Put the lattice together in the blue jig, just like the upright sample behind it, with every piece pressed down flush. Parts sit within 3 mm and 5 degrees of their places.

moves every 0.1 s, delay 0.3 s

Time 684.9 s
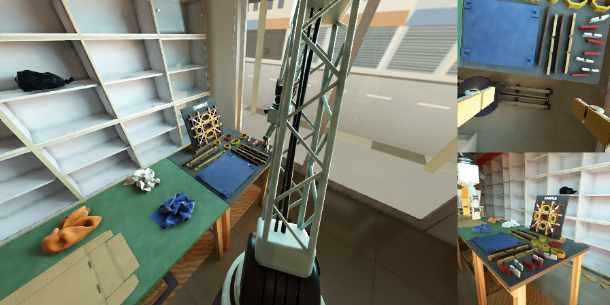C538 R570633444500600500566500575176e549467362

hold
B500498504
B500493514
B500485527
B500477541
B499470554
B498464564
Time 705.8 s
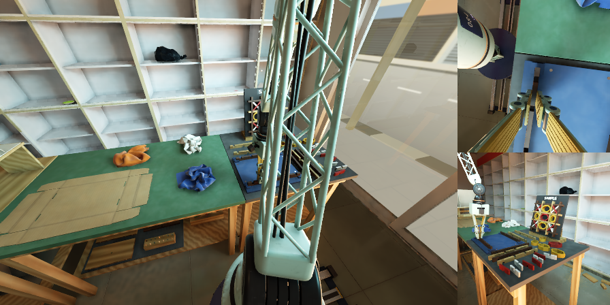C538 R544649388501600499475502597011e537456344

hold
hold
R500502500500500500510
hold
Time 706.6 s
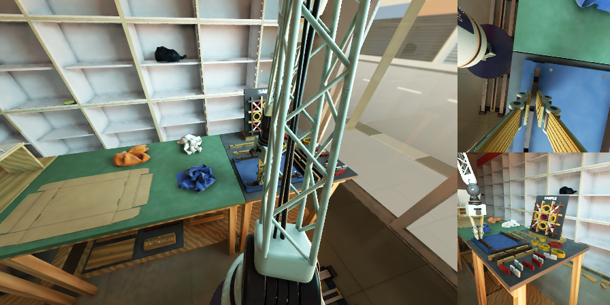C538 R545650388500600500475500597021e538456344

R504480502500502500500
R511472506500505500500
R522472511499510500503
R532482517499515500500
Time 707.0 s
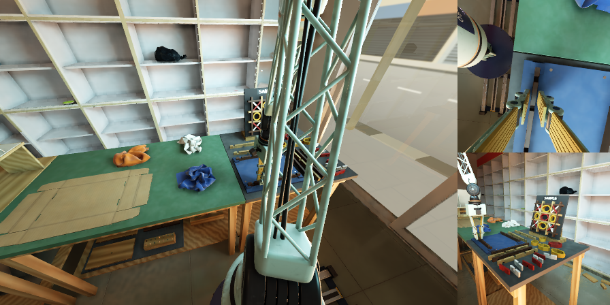C538 R545647387500600501475499597021e538454340

R539493522499518500500
R542498522500520500500
R542500522500520499500
R542501521500520498500
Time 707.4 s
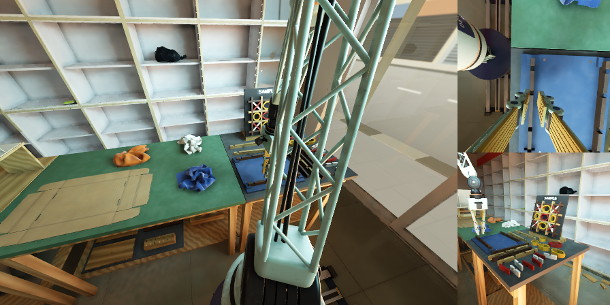C538 R557638394499600500494500600024e543452335

R543501523500521498500
R543501522500521498500
R542501523500520498500
R542501522500520498500
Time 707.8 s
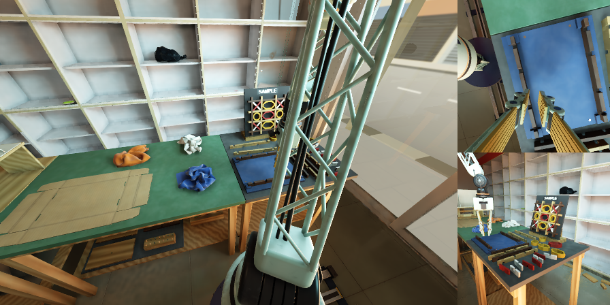C538 R572638402498600500519501598024e552456340

R542501521501520498500
R542501522501520498500
R542501522501520498500
R542501522500520498500
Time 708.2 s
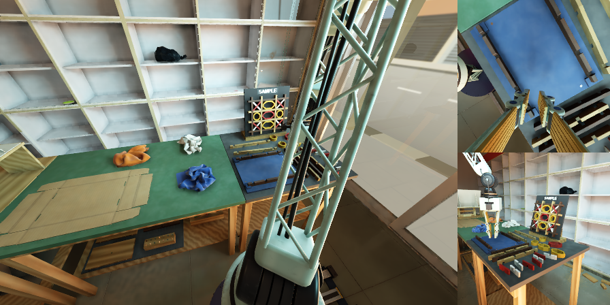C538 R591637412498600499550501587024e561460346

R543501522500520498500
R543501523501520498500
R542501522501520498500
R542501522501520498500
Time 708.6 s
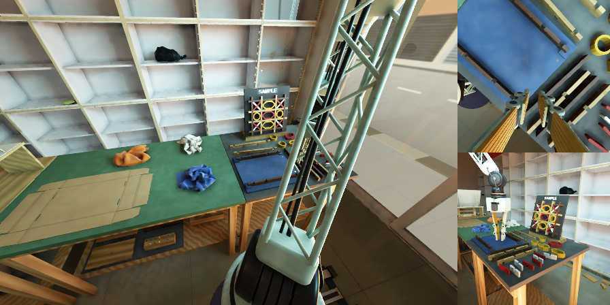C538 R606637420498600499570502571024e571466352

R541503522501519498500
R540505521501519498500
R536510519501517498500
R530517516501514498500
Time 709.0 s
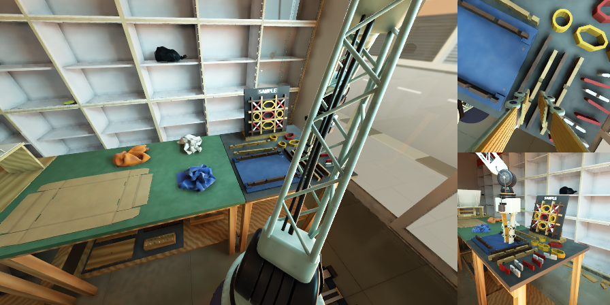C538 R623637429498600499587502548024e580473358

R520521510501509498500
R509519505501504498500
R502512501
hold
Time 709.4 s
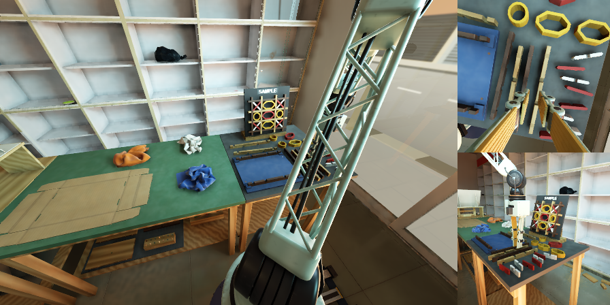C538 R638644437499600499596502526024e588481364

hold
hold
hold
R500504500
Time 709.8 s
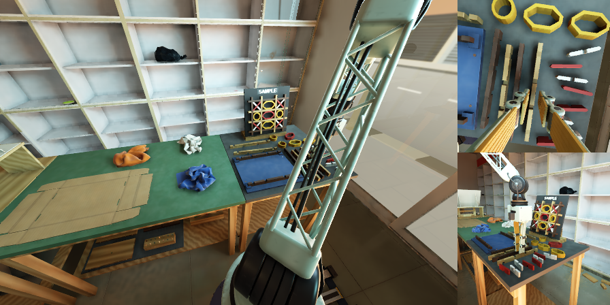C538 R638647437500600500597500526024e589482365

R499509500
R499514500
R499515500
R500513500
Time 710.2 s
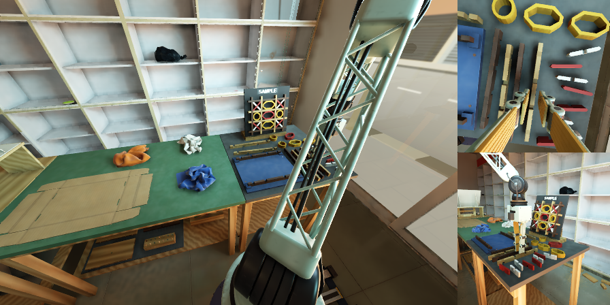C538 R638648437500600500597500526024e589483366

R500509500
R500504499
hold
hold
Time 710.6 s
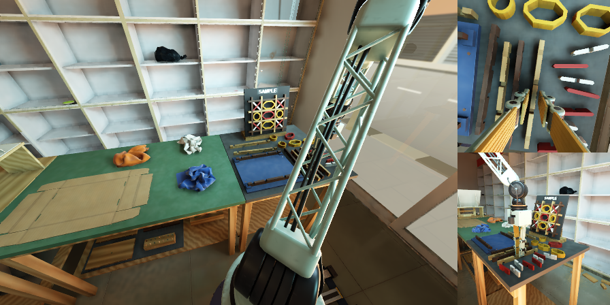C538 R638653437500600500597500526024e591485368

R500500500500500500476
hold
hold
hold
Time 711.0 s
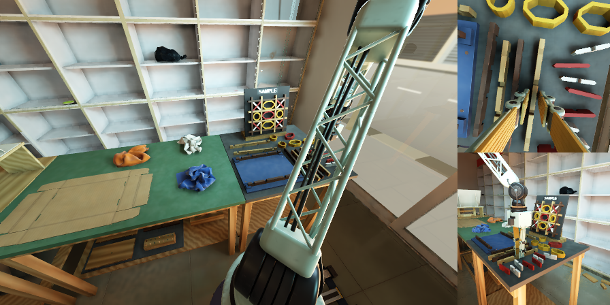C538 R638654437500600500597500526024e591485368

hold
hold
R500498500
R500493500
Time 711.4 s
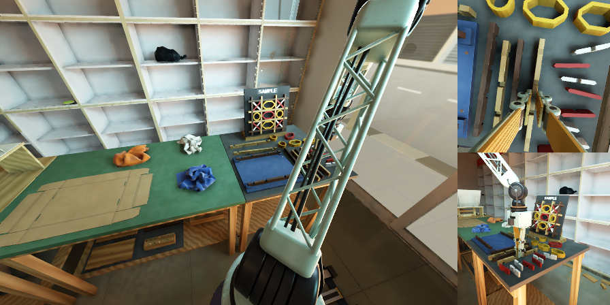C538 R638654437500600500597500526010e591485368

R499486500
R496474499
R490466498
R475469495
R460479492
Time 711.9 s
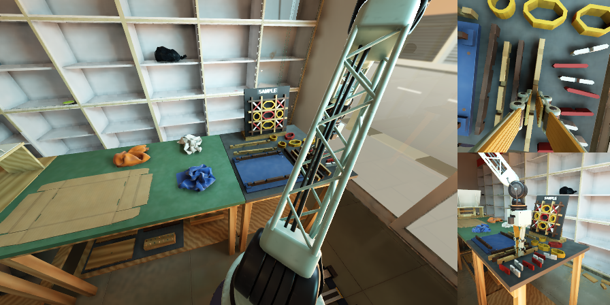C538 R638650437500600500597500526010e589482365

R450490489
R445495487
R443499488
R443500488
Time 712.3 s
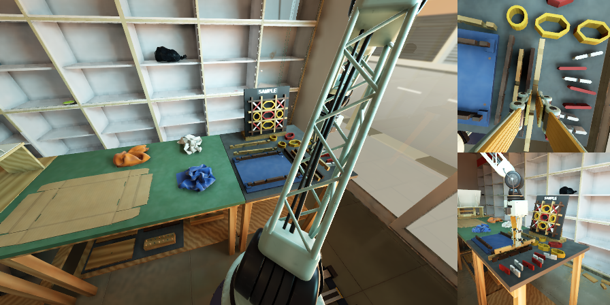C538 R626639434501600501597498526010e578473359

R443500488
R443500487
R444501487
R447502489
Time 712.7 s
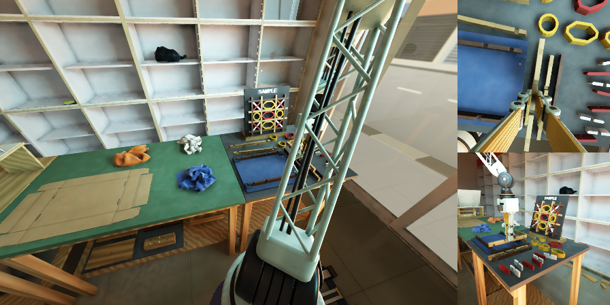C538 R603638429502600501597497526010e565466356

R454506490
R463509492
R478511495
R490511498
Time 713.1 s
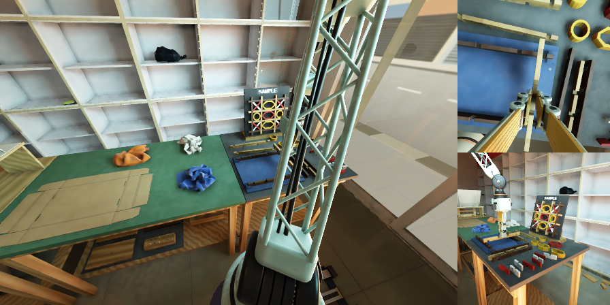C538 R578639424503600501597497526010e553462353

R498507500
hold
hold
R500500500
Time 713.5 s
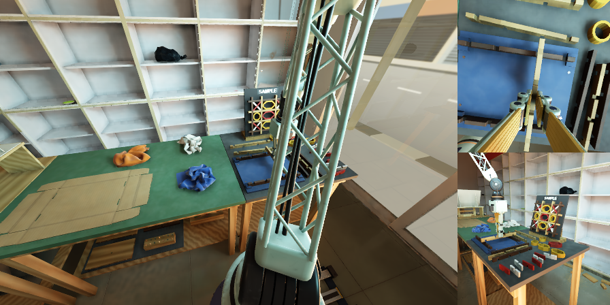C538 R572643422501600500597499526010e552463356

R499501500500501499500
R498503501501501494500
R497505502502501489500
R495506503503500488500
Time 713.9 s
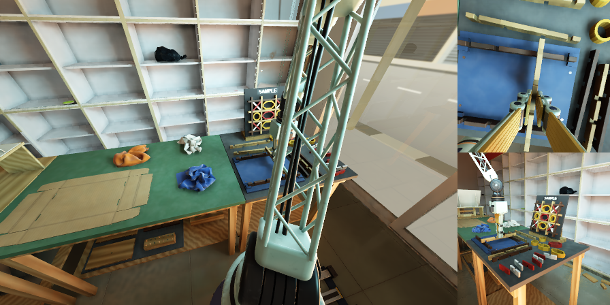C538 R572643422500600500597500526010e552463356

R494504501502500492500
R496504500500499500500
R501507500497500508500
R505509500496501514500
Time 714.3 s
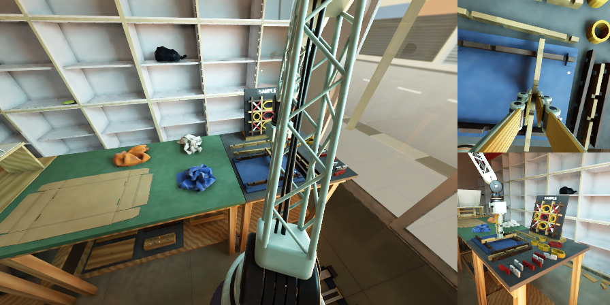C538 R571645423513599503596487524010e545463357

R504508499498500511500
R502504497
R501503496
R501505497
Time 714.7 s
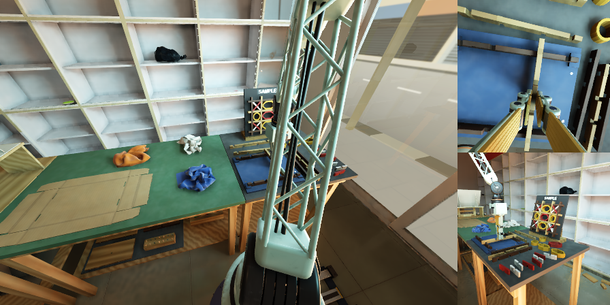C538 R571648423500600499597500525010e552466359

R500507499
R499509501
R499508502
R500504501
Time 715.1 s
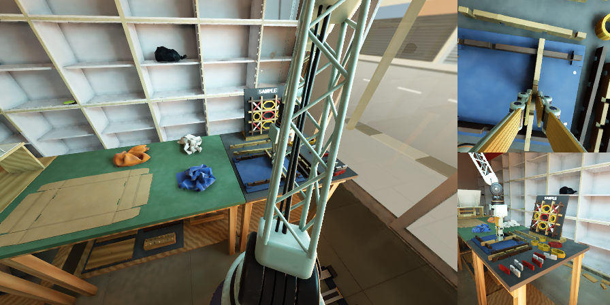C538 R572649422500600501597499525010e553466360

hold
hold
R500503500501500500510
hold
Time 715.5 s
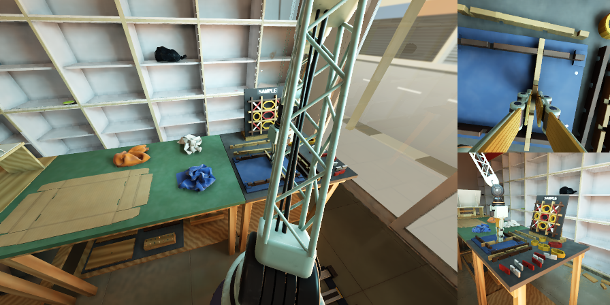C538 R571651422501600499597500525010e553467362

hold
hold
R500497500
R500491500
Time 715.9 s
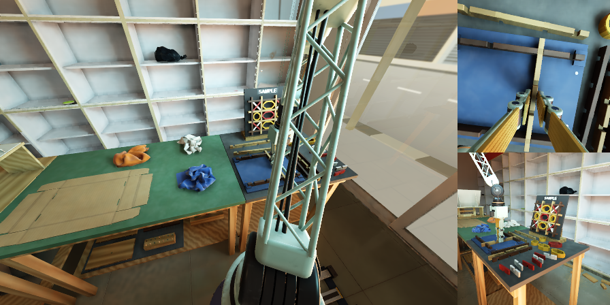C538 R571652422501600499597500525021e553468362

R502482500
R506472501
R516470502
R531476504
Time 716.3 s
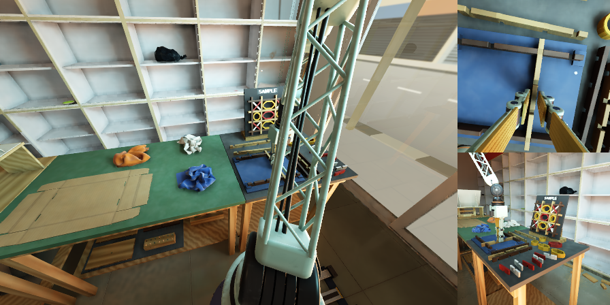C538 R572647422501600500597499525021e553466359

R545486506
R552494506
R554499506
R555501506
